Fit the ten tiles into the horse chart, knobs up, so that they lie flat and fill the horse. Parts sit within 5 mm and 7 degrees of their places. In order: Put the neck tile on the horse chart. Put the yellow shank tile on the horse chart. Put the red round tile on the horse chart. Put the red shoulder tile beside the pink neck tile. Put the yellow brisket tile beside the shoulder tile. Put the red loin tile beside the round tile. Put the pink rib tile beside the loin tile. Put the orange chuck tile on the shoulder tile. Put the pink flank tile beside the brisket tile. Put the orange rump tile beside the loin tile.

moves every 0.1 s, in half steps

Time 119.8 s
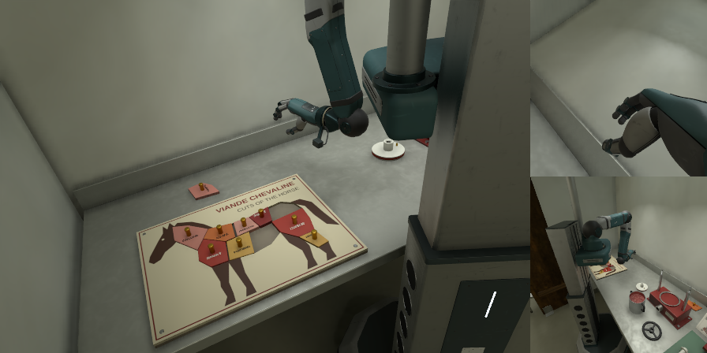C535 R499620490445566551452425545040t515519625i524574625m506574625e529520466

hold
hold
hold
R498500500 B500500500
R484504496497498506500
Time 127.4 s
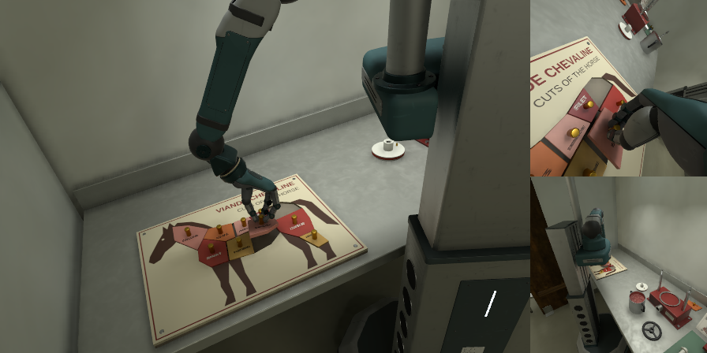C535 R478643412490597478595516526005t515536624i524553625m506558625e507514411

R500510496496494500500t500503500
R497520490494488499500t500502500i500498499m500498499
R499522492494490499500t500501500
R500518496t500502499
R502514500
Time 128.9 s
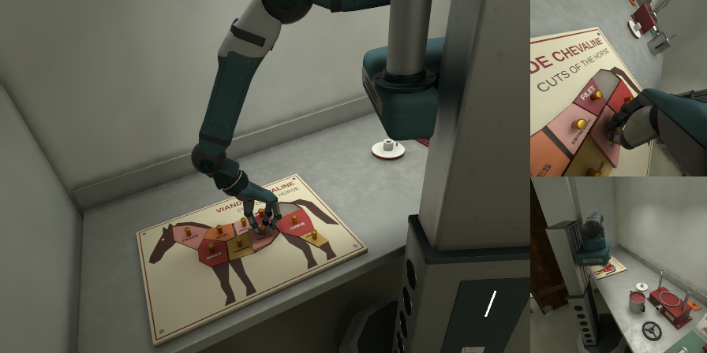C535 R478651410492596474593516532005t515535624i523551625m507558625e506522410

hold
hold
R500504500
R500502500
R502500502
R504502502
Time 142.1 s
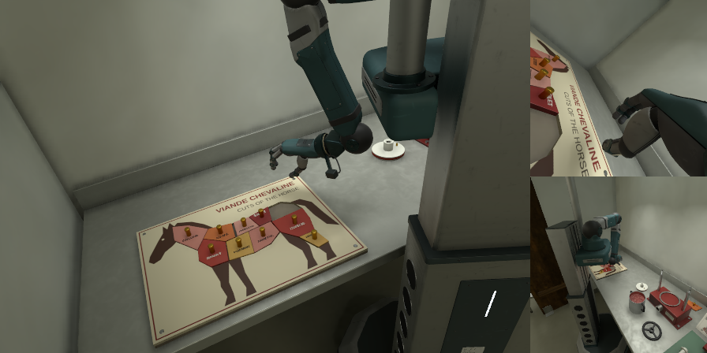C535 R496639458457585532422448534040t515519624i524574625m507575625e516524447

R569498612512536517500
R573494610509536511500
R577492607507536507500
R580490605502536502500
R582488603500536498500
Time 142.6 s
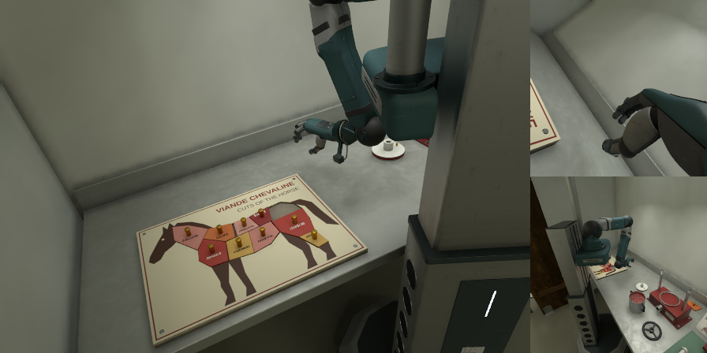C535 R515636486464580548439441553040t515519624i524574625m507575625e531528468

R584486600495534494500
R588486598491534493500
R590484598487534491500
R591482596483532490500
R593482594477532488500
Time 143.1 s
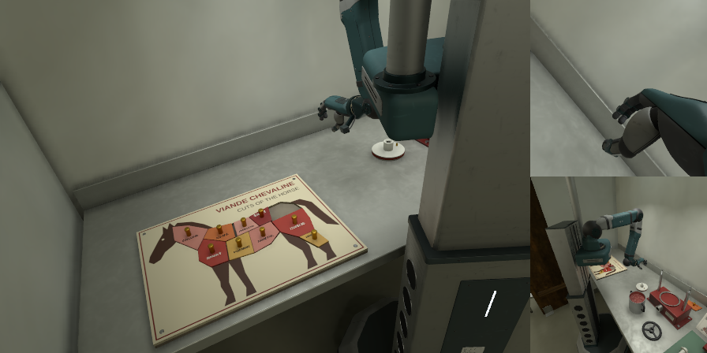C535 R537633510484587547454452574040t515519624i524574625m507575625e552516482

R597484591473532489500
R599484589471530491500
R599484587471530491500
R602486585469528491500
R604488582467528493500
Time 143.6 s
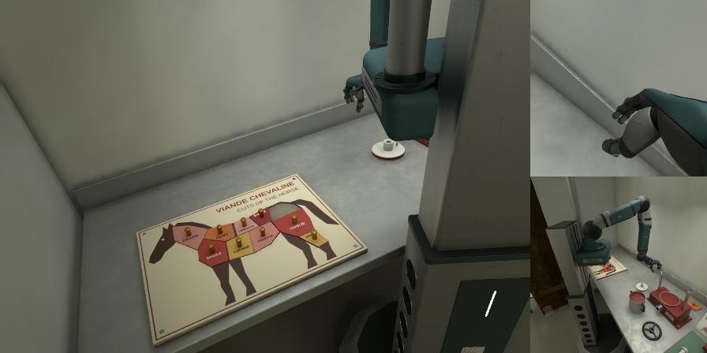C535 R562630532501597524473477594040t515519624i524574625m507575625e573498486

R608490580467528495500
R610492576468526497500
R613496574472526499500
R617500569478526500500
R621504563484526502500
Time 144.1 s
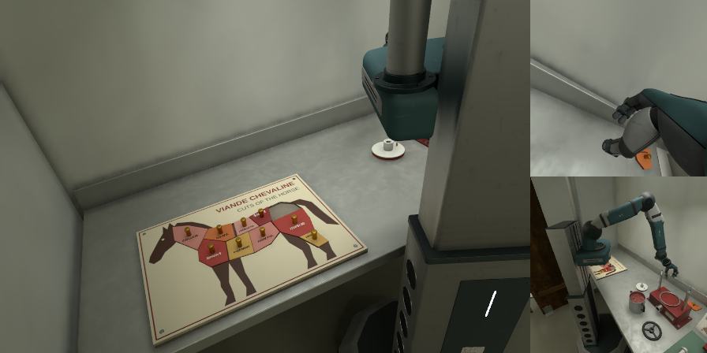C535 R591629550504600499497502600040t515519624i524574625m507575625e591495486

R622508559488526503500
R622510555492526503500
R623512551498526502500
R621512547502524502500
R614514541506522501500
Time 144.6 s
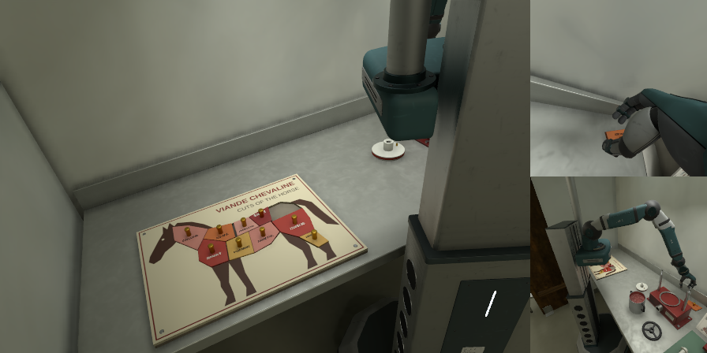C535 R621632564500600494519506598040t515519624i524574625m507575625e607504488

R600514535508518499500
R583512526508514499500
R562508518508510499500
R543506512506508499500
R527504507
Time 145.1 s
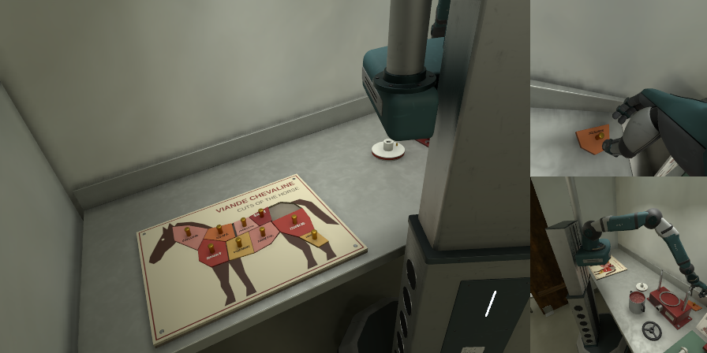C535 R638634569500600499530501595040t515519624i524574625m507575625e616513488

R514502503502502500500
R506500501
hold
hold
R500522502t500506500i500495500m500495500
R503544506
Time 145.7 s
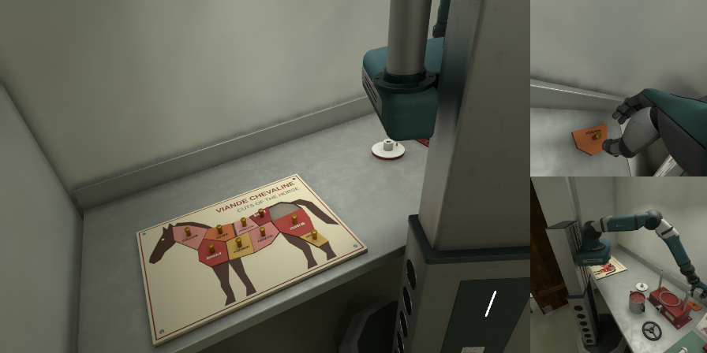C535 R639636570500600500530500595038t515520624i524573625m507573625e617515488

R505564506t500506500i500495500m500495500
R505568506t500505500i500495500m500495500
R502564502502500500500t500504500i500495500m500495500
R502550502t500504500i500495500m500495500
R502536500t500505500i500495500m500495500
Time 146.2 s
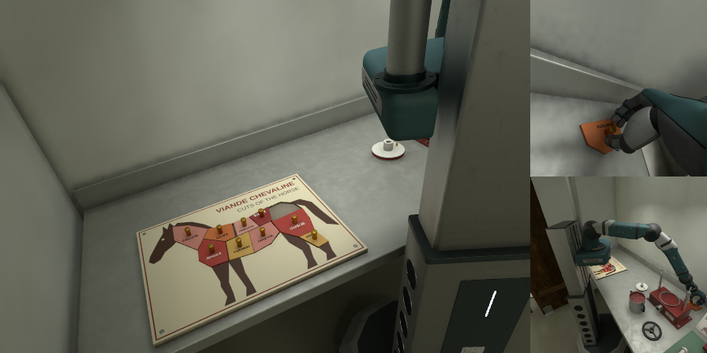C535 R640652571500600500531500595021t515528625i524564625m507565625e617531489

R500522500i500495500m500495500
R500510500t500505500i500495500m500495500
Rt500505500i500495500m500495500
Rt500505500i500495500m500495500
Rt500505500i500495500m500495500
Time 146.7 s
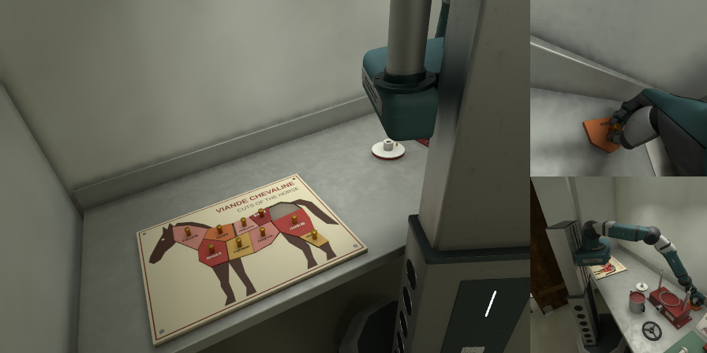C535 R640654571500600500531500595008t515535625i524557626m507557625e617534489

Rt500501500i500499500m500495500
Rt500504499i500498499m499499499
Rt501508497i499496498m499498498
Rt501510497i499495498m499497498
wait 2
R500496500t500507498i499496499m500498499
R500488500t500506498m500499499
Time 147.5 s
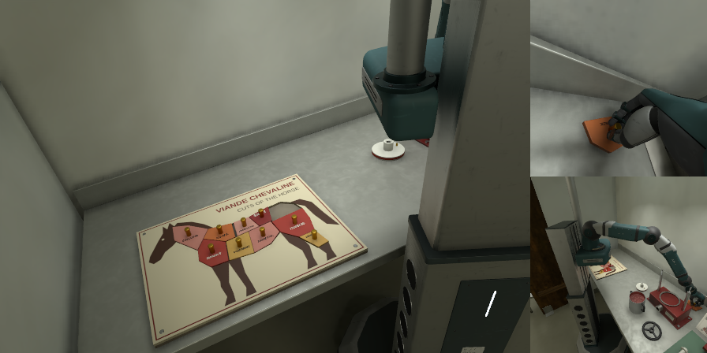C535 R640654571500600500531500595004t515536624i524556626m506555625e617534489

R500472500t500505499i499497499m500499500
R496454496498498500500
R485432489498494498500t501504499
R470418479496490496500
R446416461491482495500
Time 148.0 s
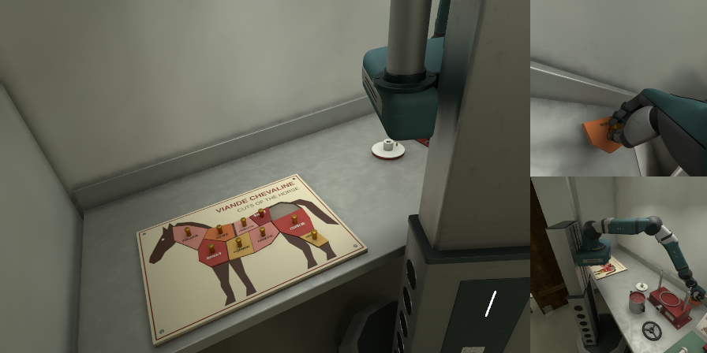C535 R637641569502600499527501596005t515536625i524556626m506555625e616519489

R426424445487474493500m500499499
R411442432485468491500
R403456427483464490500
R398468423483460490500t501504499
R398476421485460489500
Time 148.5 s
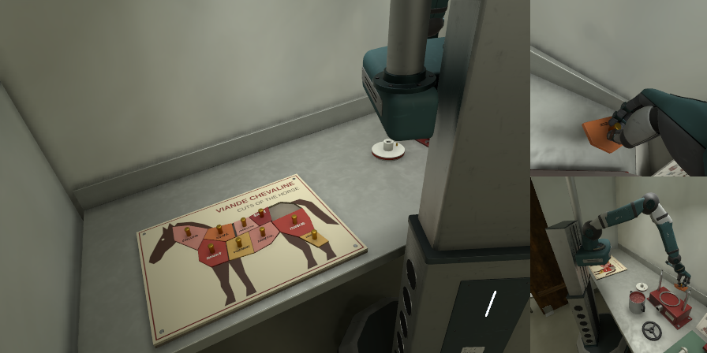C535 R615627551512599489499511599005t515536625i524556626m506555625e605495485

R398482421485458489500
R396484422487456489500
R396488420487454489500
R394490418487454489500
R396492418489452489500
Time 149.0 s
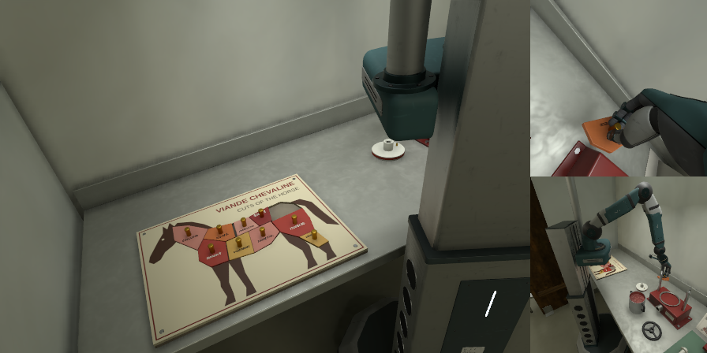C535 R591623531527595487463523590005t515536625i524556626m506555625e591484480

R396494418491450489500
R396498418491448489500
R398498417491446489500
R398500415491446489500
R398500415493444489500
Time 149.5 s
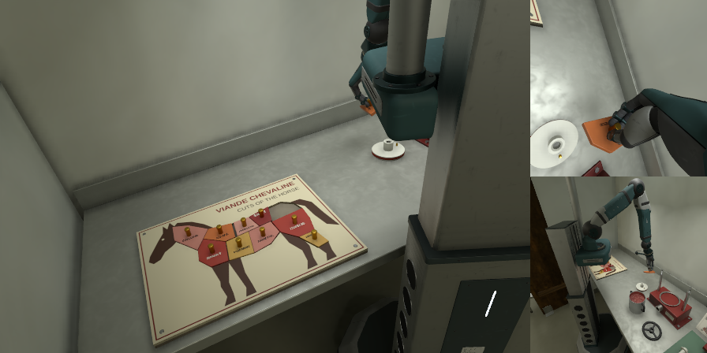C535 R566622510541591496430534563005t515536625i524556626m506555625e573478474

R399502413493442489500
R399502413495442490500
R401502415495440490500
R403504413495440490500
R403506413497438490500
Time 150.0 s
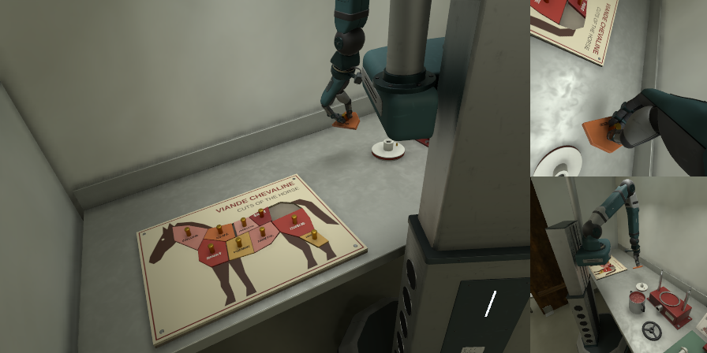C535 R543622490546587516412544519005t515536625i524556626m506555625e554476464

R403508413497438490500
R405510411497438490500
R407512410497438490500
R407514412499438490500
R407518412499438490500
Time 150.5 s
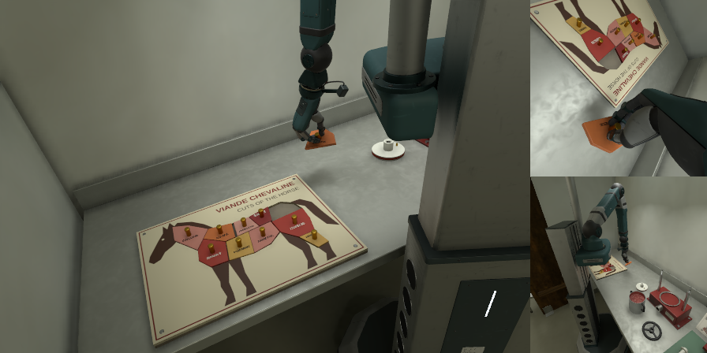C535 R519624469539583539420551470005t515536625i524556626m506555625e536479449

R407524412499440492500
R409528412501442492500
R418540417501446492500
R429552428501454494500
R447560447500466496500
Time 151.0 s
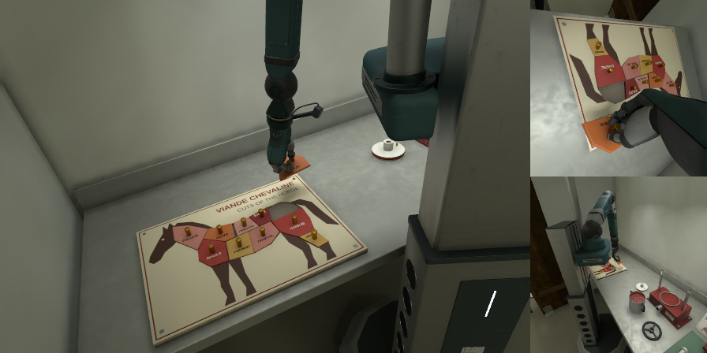C535 R498633450522581554447557437005t515536625i524556626m506555625e520488434

R464562463500478496500
R482552480
R493540491500496500500
R500528504500500502500
R505522514500504502500
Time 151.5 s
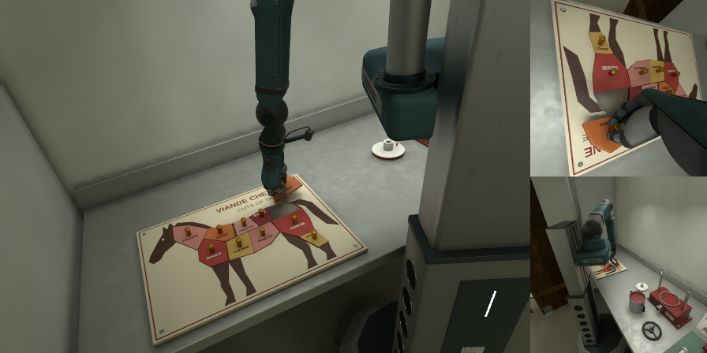C535 R493645446518581556455558432005t515536625i524556626m506555625e514500431

R506518520500506502500
R506520520500504500500
R505522516500504500500
R505520514
R503514510500502500500
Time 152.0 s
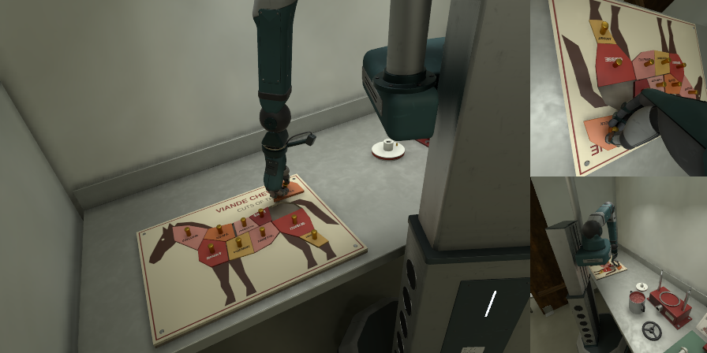C535 R494650449519581556452557434009t514530626i523553624m506555625e514505435

Rt500510498i500501501
hold
hold
R504502504t501508498
R504500504t501503499i500501500
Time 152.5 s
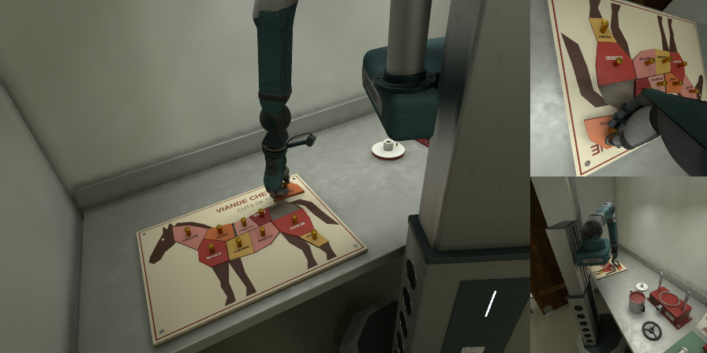C535 R494650450520581556451557434009t513529626i523553625m506554625e514505435

R502494504t500499500m500501500
R502486504t500497500i500503500m500503500
R502472504t500495500i500504500m500505500
R502462502t501498499i500508500m500507500
R500472500t501502499
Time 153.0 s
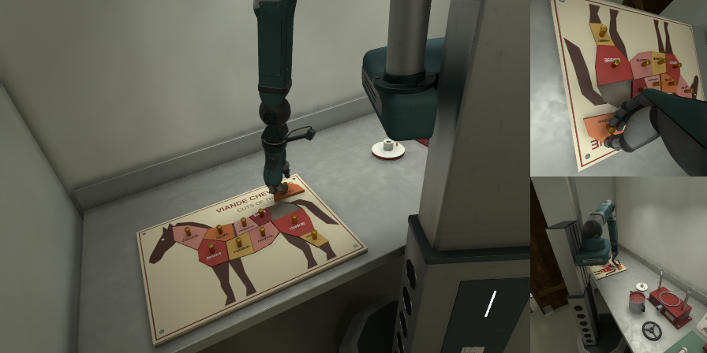C535 R494645450520581556452557434019t514525626i523558625m506560625e515500435

Rt501504499
hold
R500500502t501503500
Rt501502500
Rm501501501
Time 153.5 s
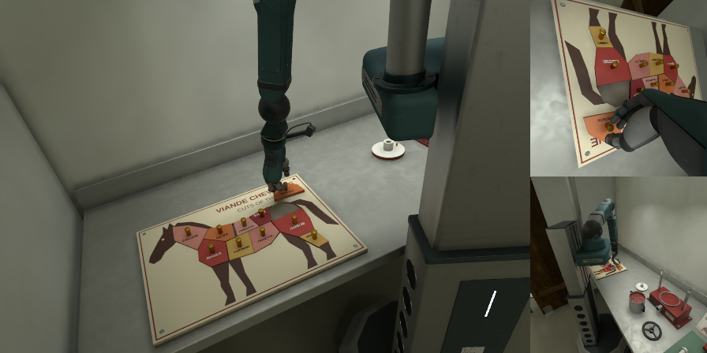C535 R494644450520581556452557434018t515530625i523562625m506563625e516499435

R500490500500508502500t500492500i500509501m501510501
R500474500499522506500
R498466502497540514500t500493499i500507500
R498472504496558520500
R499482506493570527500
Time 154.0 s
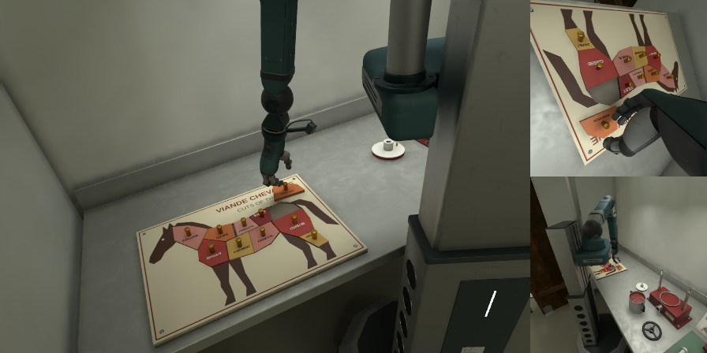C535 R494638450526584548431551449035t515522624i524571625m507572626e518494435

R501488506491574531500
R501490506489574533500
R505492506485574536500
R505494506483572536500
R505494506484568538500
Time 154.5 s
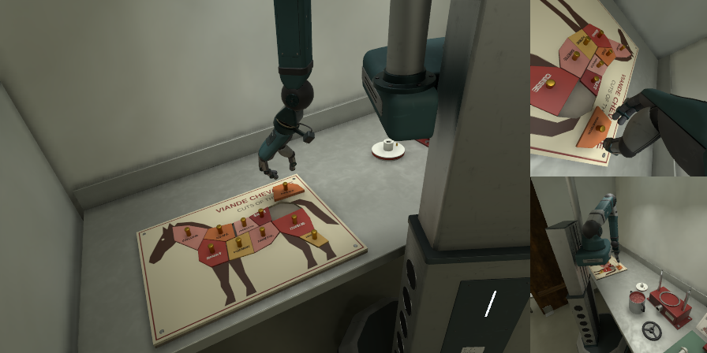C535 R494636451523595520403523503036t515522624i524572625m507572626e521491439

R505496506483560536500
R507498505485550530500
R506500503486538523500
R504500502490526517500
R502500502495516511500
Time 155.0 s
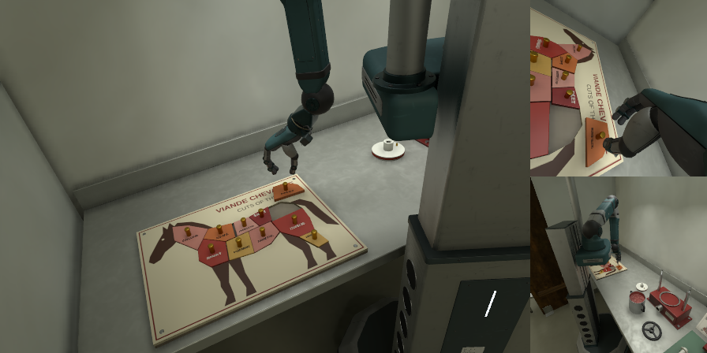C535 R494636451503600501409502541036t515522624i524572625m507572626e521494442

R502500502497508506500
hold
hold
R500524500504494498500t500505500i500496500m500494499
R500548502506490497500
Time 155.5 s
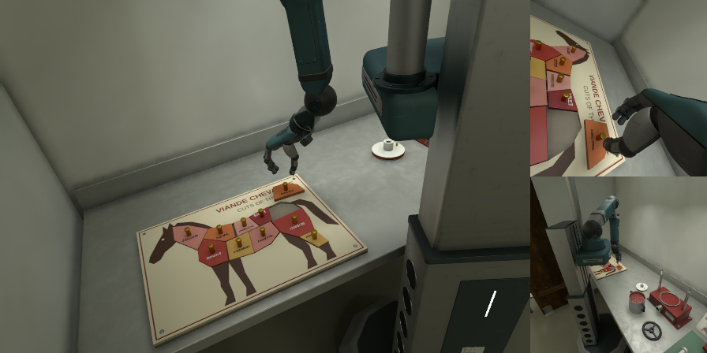C535 R495637451501600501410500543033t515523624i524571625m507571626e520497443

R500562502506492497500i500496500m500494500
R500558502t500503500i500496500m500495500
R502544502502498500500t500503500i500496500m500495500
R502528502t500503500i500496500m500495500
Rt500503500i500496500m500495500
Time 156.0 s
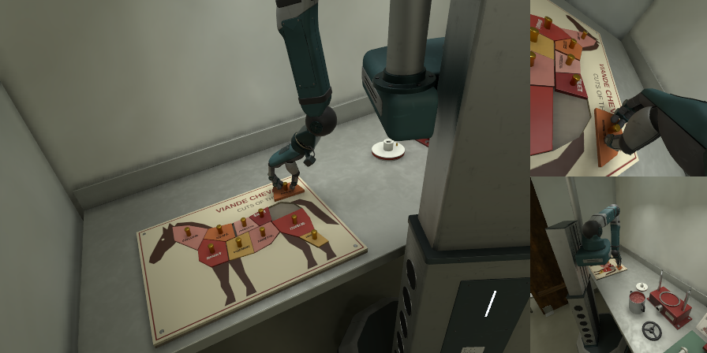C535 R495650452502600504408500539020t515528624i524564625m507562625e517509445

Rt500504500i500496500m500495500
R500500498i500495500m500495500
Rt500504500i500495500m500495500
Rt500504500i500495500m499495500
Rt500504500i500495500m499494500
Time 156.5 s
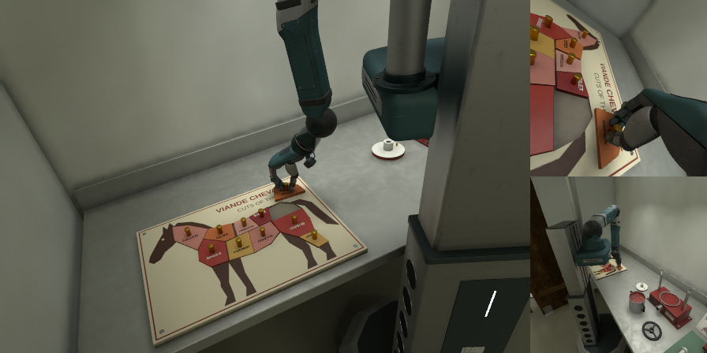C535 R495651451502600504408500539008t515533624i524557625m507555626e516510444

Rt500499500i500495500m500500499
Ri500495500m500501499
Rt500505498i500499499m500497498
Rt500509498i499499499m500495499
Rt500507498i499500499m500496499
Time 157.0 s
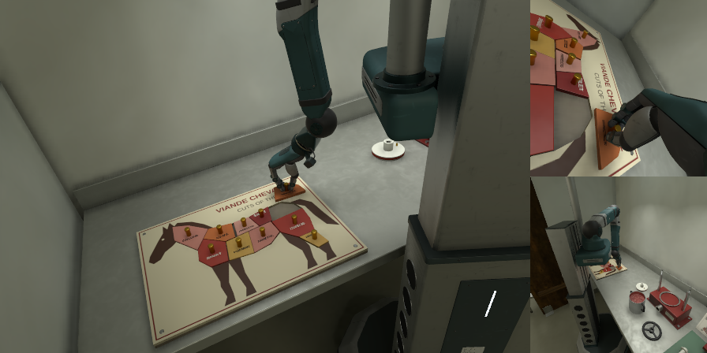C535 R495651451502600504408500539005t515533624i524554625m507553625e516510444

Rt500507499
Ri500498499
R500494500
R500488500
R500472500
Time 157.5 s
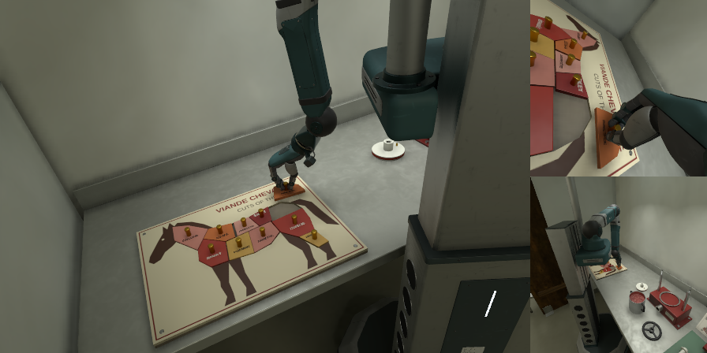C535 R495650452502600504408500539005t515534625i524554625m507554626e517509444

R499456494
R496436478498496500500
R494432456496492500500i499498499m499495498
R489460431496488500500t501507498
R486502417496482502500t501508497i499497499m499494497
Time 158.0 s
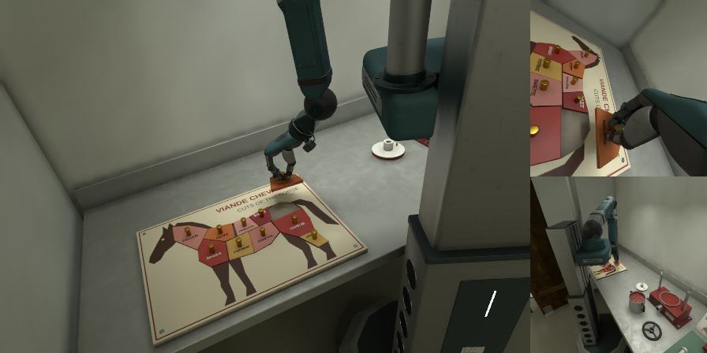C535 R493636443501600502406500534005t516534625i524554625m506553626e518496437

R487536431498484500500
R490550457498490500500
R496542478t499507498
R499530490500498500500
R500516496
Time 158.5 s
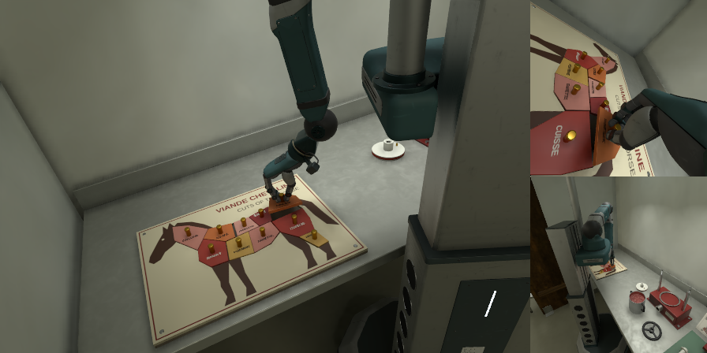C535 R491646433501600501404500527004t516535624i524554625m506553625e512505431

R500508498
R500500498500500502500
hold
hold
R500500500
